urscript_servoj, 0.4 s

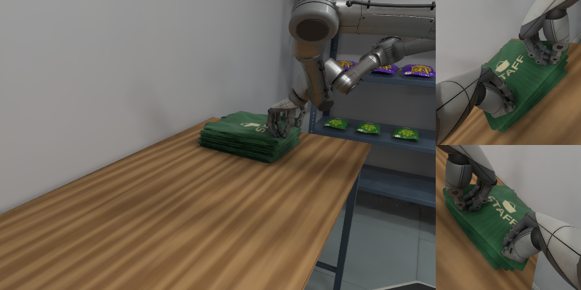R joints 59 51 -80 114 30 -62 75, 637 -120 85, 0 0 -100, 96 26 0, 3, tips 17 41 135, 24 59 136, 6 60 135, -11 61 131. L joints 91 38 -118 109 31 -49 111, 634 22 85, 0 0 -100, -97 25 0, 2, tips 17 -41 134, 25 -60 136, 6 -60 135, -11 -60 131. Torso joints 748. Base. Camera 246 1099 475, 48 -80 -36, -86 -52 0
servoj([1.0328, 0.8913, -1.3962, 1.9941, 0.5290, -1.0862, 1.3159]) # right
rq_move(249) # right
set_thumb([0.017, 0.041, 0.135]) # right
set_index([0.024, 0.059, 0.136]) # right
set_middle([0.006, 0.060, 0.135]) # right
set_ring([-0.011, 0.061, 0.131]) # right
servoj([1.5925, 0.6600, -2.0542, 1.9101, 0.5334, -0.8598, 1.9409]) # left
rq_move(249) # left
set_thumb([0.017, -0.041, 0.134]) # left
set_index([0.025, -0.060, 0.136]) # left
set_middle([0.006, -0.060, 0.135]) # left
set_ring([-0.011, -0.060, 0.131]) # left
set_torso([0.748])
set_base([0.000, 0.000, 0.0000])

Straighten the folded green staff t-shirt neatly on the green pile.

servoj([1.0471, 0.9007, -1.3955, 2.0067, 0.5461, -1.0938, 1.3162]) # right
rq_move(248) # right
set_thumb([0.017, 0.041, 0.134]) # right
set_index([0.025, 0.061, 0.135]) # right
set_middle([0.007, 0.059, 0.135]) # right
set_ring([-0.011, 0.060, 0.132]) # right
servoj([1.6037, 0.6659, -2.0521, 1.9190, 0.5479, -0.8597, 1.9346]) # left
rq_move(247) # left
set_thumb([0.017, -0.041, 0.135]) # left
set_middle([0.006, -0.060, 0.134]) # left
